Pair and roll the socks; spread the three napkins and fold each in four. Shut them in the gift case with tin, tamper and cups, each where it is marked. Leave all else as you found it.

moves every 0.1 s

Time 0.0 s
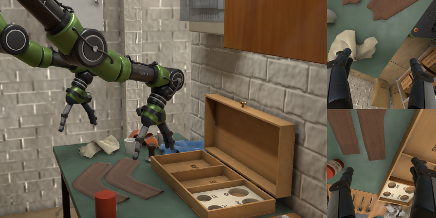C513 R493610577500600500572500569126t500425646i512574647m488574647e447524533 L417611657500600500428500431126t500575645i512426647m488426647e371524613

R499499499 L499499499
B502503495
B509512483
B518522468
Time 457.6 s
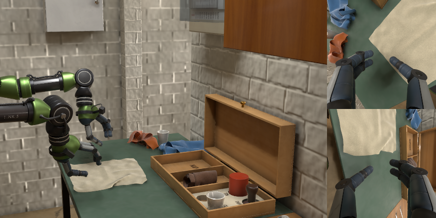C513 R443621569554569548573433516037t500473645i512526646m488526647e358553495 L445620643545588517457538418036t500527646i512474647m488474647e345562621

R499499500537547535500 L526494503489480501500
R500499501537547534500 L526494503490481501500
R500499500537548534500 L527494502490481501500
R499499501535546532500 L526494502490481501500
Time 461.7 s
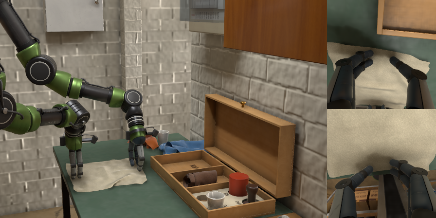C513 R423641606500600498535498406037t500473645i512526646m488526647e389562518 L477642626499600502534502406036t500527646i512474647m488474647e393552629

R499506499500500499500
R499502499
L498503500501500501500
Rt500500501
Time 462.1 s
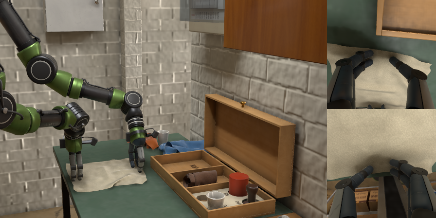C513 R423642606501600498535498406036t500473645i512526646m488526647e389562518 L477642626500600502534502406036t500527645i512474647m488474647e393551629

hold
Rt500503501i500496500m500496500 Lt500497501i500504500m500505500
Rt500504500m500495500 Lt500496501i500505500
Rt500505500i500495500m500495500 Li500505500m500505500
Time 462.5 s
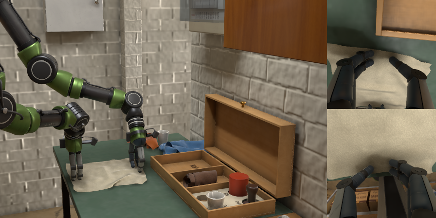C513 R423642606501600498535498406032t500475646i512524646m488524647e389562518 L477642626499600502534502406032t500525645i512476647m488477647e394551629

Rt500505500i500495500m500495500 Lt500495500i500505500m500505500
Rt500505500i500496500m500495500 Lt500495500i500505500m500505500
Rt500504500i500496500m500495500 Lt500495500i500505500m500505500
Rt500504500i500495500m500495500 Lt500495500i500505500m500505500
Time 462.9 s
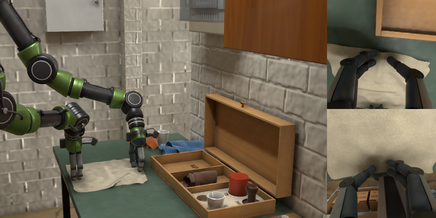C513 R423642606501600498535498406021t500480645i512519646m488518647e389562518 L478642626499600502534502406021t500520645i512482647m488482647e394551629

Rt500504500m500495500 Lt500496500i500505500m500505500
Ri500495500m500495500 Lt500496501i500505500m500506500
Rt500504501i500495500m500495500 Lt500496501i500505500m500506500
Rm500495500 Lt500496501i500505500m500506500
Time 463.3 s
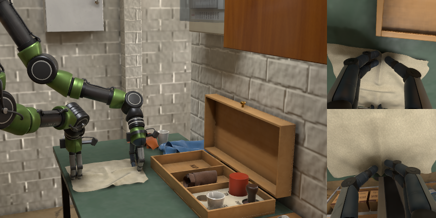C513 R423642606501600498535498406012t500484645i512514646m488513647e389562518 L478642626499600502534502406010t500515645i512488647m488488647e394551629

Rt500504501i500495500m500495500 Lt500495500i500505500m500506500
R499502499t500505500i500495500m500495500 Lt500495500i500505500m500506500
Rt500505500i500495500m500494500 Lt500496500i500505500m500506500
Rt500505500i500495500m500494500 Lt500496501i500505500m500506500
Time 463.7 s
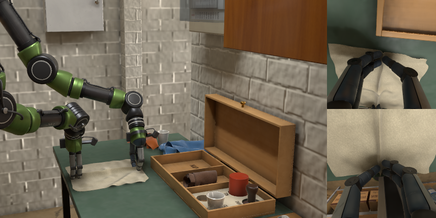C513 R423642606501600498535498406001t500490645i512508647m488507647e389562518 L478642626499600502534502406000t500509645i512493647m488494647e394551629

Rt500504500i500495500m500494500 Lt500496501i500506500m500506500
Rt500505500i500495500m500494500 Lt500501500i500506499
Rt500500499i500494500 Lt500490496i500508497m500509496
Rt500505498i500495498m500494498 Lt500481490i500515492m500517492
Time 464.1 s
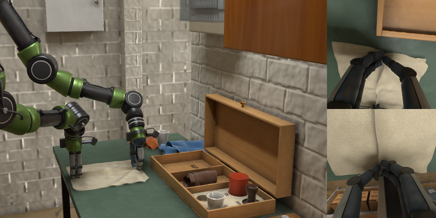C513 R423642606501600498535498406000t500491646i512505648m488505648e389562518 L477642626499600502534502406000t500509646i512496647m488497648e394551629

Rt500515493i500488494m500487494 Lt500473485i500520489m500521488
Rt500524487i500483490m500482490 Lt500474485
Rt500526485i500481489m500480488
Rm500480489
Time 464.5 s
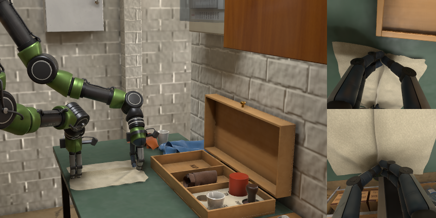C513 R423642606501600498535498406000t500492645i512503646m488503647e389562518 L478642626499600502534502406000t500508645i512497647m488497647e394551629

Ri500482490
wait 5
L497503499500500500500
hold
R499501499
hold
L498502500
hold
hold
hold
hold
R499495499 L498497500
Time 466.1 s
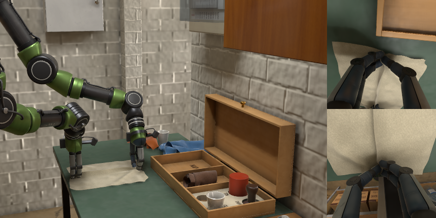C513 R423642606501600498535498406000t500492645i512503646m488502647e389562518 L478642626499600502534502406000t500508645i512497647m488497647e394551629

R499489499 L499491500
R499480500501500501500 L499481501499499500500
R498474501 L500473502
R498470502502499501500 L499469503499499499500
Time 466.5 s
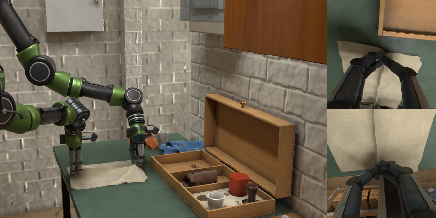C513 R423637606500600499535499406000t500492645i512503646m488502647e388562517 L478638627499600501535502406000t500508645i512497647m488497647e391553629

R497469503 L498468504
R496469504 L495469505499500500500
R493469505t500524486 L493469506
R490470506 L490470507
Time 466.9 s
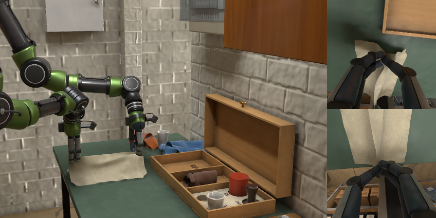C513 R422627608500600500536500407000t500492645i512503646m488502647e387562515 L477627628500600501535500406000t500508645i512497647m488497647e387555629

R487471507 L487471508
R484473507 L485472508
R482474508 L482474509
R481476509 L481476510
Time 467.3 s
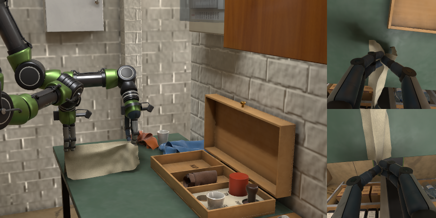C513 R417617610500600500536500407000t500492645i512503646m488502647e388562515 L472617631500600500535500406000t500508645i512497647m488497647e381557629

R480478509 L480478510
R483482508 L482481508
R486486506 L485486506
R493492500502500501500 L492493499501500501500
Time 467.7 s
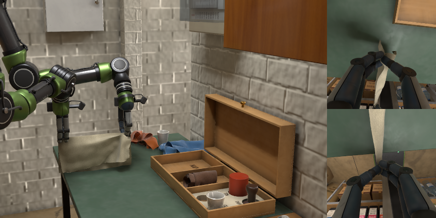C513 R411611613500600500536500407000t500492645i512503646m488502647e388562516 L466611634500600500535500406000t500508645i512497647m488497647e376558629

R499499493503500501500 L498499493503500501500
R504505485506500502500 L504504485506500502500
R506508480508500503500 L507508480508500503500
R507512478509500504500 L508511478508500503500
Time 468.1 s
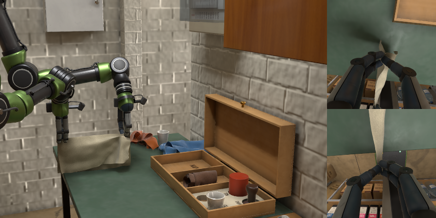C513 R412611610498600505536506407000t500492645i512503646m488502647e386562511 L467612631498600506535506407000t500508645i512497647m488497647e377558628

R507514478509500504500 L507513478508500503500
R507516479510500503500 L507515479508500503500
R507516480510500503500 L507516480509500503500
R507517480509500503500 L507517481509500503500
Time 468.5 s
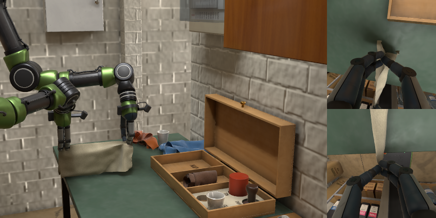C513 R415616603494598517535518408000t500492645i512503646m488502647e380560503 L469617624494599515535517408000t500508645i512497647m488497647e380557625

R506517481509500503500 L506517481509500503500
R506518481509500503500 L506517481508500503500
R506518481509501503500 L506517481508500503500
R506518481509500503500 L506517481508500502500
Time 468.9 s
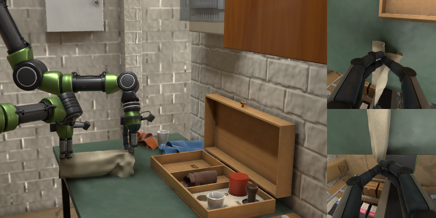C513 R417622597490596527534529411000t500492645i512503646m488502647e374559501 L472623618490596525534527410000t500508645i512497647m488497647e385555622

R506518481509500503500 L506517481508500502500
R506519482509500503500 L506518481508500502500
R506519482508500504500 L506518482508500503500
R506519482508500503500 L506518482508500503500
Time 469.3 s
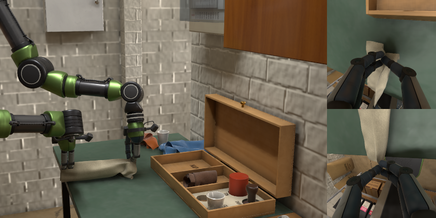C513 R419629591486592537533540414000t500492645i512503646m488502647e369558502 L474629612487593535533537413000t500508645i512497647m488498647e392552618

R506518482508500503500 L506517482507500503500
R506518482508500503500 L506517482507500502500
R506518482508500503500 L506518482507500502500
R507518482508500503500 L506518481507500502500
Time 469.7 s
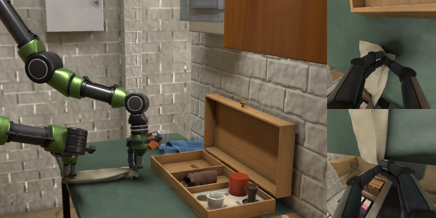C513 R421635585482587546531549419000t500493645i512503646m488503647e368559507 L476635606483589543531546417000t500508645i512497647m488498647e401547612

R506517482507500503500 L507516481507500502500
R506513484506500502500 L506513483506500502500
R504510487505500502500 L503508487e548449479
R502506492 L499503493502500501500e534462486
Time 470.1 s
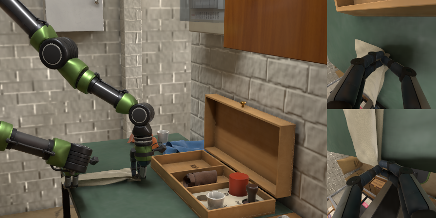C513 R424640579480582553529557423000t500493645i512503646m488503647e369560513 L479640600481585549530553421000t500508645i512497647m488498647e416533605

hold
hold
hold
hold
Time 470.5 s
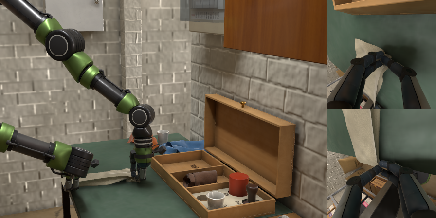C513 R424641578479582554529558424000t500493645i512503646m488503647e370560513 L479641599481585550530553421000t500508645i512497647m488498647e420528603

hold
hold
hold
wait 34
R498496503497500499500 L501498502498500499500e481522508
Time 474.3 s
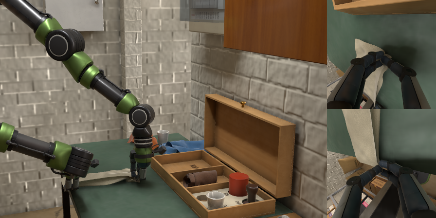C513 R424641578479582554529557423000t500493645i512503646m488503647e370560513 L479641599481585550530553421000t500508645i512497647m488498647e420528603

R497492505494500497500 L499494505495500498500e460544517
R495485510490500496500 L495486510491500496500e444556525
R493479514487500495500 L491478515488500495500e442551528
R492476517486500494500 L489474518487500494500
